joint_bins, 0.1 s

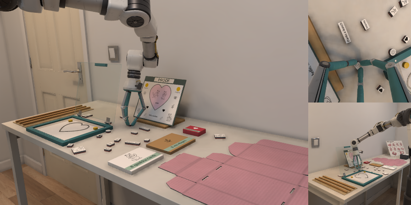R joints 42 81 -74 74 -80 69 90, 344 -543 13, -18 16 -97, 21 97 12, 12, tips 0 -14 199, 7 4 197, -11 9 199. Torso joints 498. Base. Camera -866 -535 394, 97 -10 -23, -11 -99 -4

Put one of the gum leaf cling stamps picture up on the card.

128 128 128 128 128 128 128 0 128 128 128 128 128 128 128 128 128 128 128 128 128
